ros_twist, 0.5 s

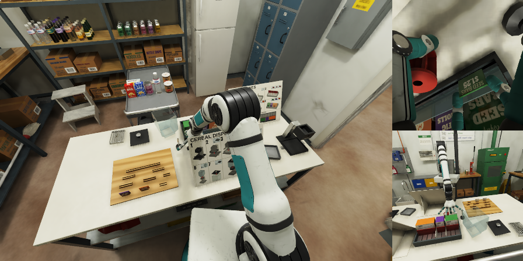R 621 244 48, 25 9 -96, 92 30 26, 88, tips 0 -52 147, 113 -37 129, 31 42 146, -31 42 146, -113 -37 129. Base. Camera 21 193 854, 65 4 -76, 7 -100 0

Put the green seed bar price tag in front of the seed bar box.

twist: {linear: {x: 0.018, y: 0.009, z: -0.010}, angular: {x: 0.00, y: 0.02, z: -0.02}}
gripper: {position: 0.073}
thumb: {thumb_x: 0.000, thumb_y: 0.000, thumb_z: 0.000}
index: {index_x: 0.000, index_y: 0.000, index_z: 0.000}
middle: {middle_x: 0.000, middle_y: 0.000, middle_z: 0.000}
ring: {ring_x: 0.000, ring_y: 0.000, ring_z: 0.000}
little: {little_x: 0.000, little_y: 0.000, little_z: 0.000}
cmd_vel: {linear: {x: 0.000, y: 0.000}, angular: {z: 0.000}}
